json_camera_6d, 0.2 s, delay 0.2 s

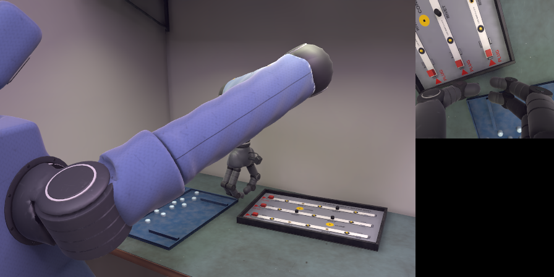R 121 196 1451, 4 97 25, -77 19 -61, 15, tips 0 -20 158, 15 18 160, -15 18 160. Base. Camera 635, -3 -97 -26
{"arm": {"position": [0.121, 0.196, 1.451], "rotation": [0.637, 0.169, -0.752, -0.770, 0.188, -0.610], "gripper": 0.015, "thumb": [0.000, -0.020, 0.158], "index": [0.015, 0.018, 0.160], "middle": [-0.015, 0.018, 0.160]}, "base": [0.000, 0.000, 0.000]}

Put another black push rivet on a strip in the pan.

{"arm": {"position": [0.021, 0.192, 1.480], "rotation": [0.644, 0.175, -0.745, -0.764, 0.192, -0.615], "gripper": 0.016, "thumb": [0.000, -0.020, 0.158], "index": [0.015, 0.019, 0.160], "middle": [-0.015, 0.018, 0.160]}, "base": [0.000, 0.000, 0.000]}
